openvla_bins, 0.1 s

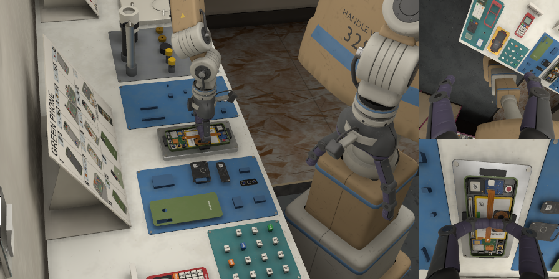R -22 -6 1568, -5 73 68, 26 67 -70, 0, tips 0 -7 127, 0 6 128. L 219 70 927, -6 72 69, -69 -53 49, 126, tips 0 75 146, 0 -74 147. Base. Camera 1096, 6 -72 -69

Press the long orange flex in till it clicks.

128 126 126 128 128 128 0 128 128 128 128 128 128 128 128 128 128 128 128 255 128 128 128 128 128 128 128 128 128
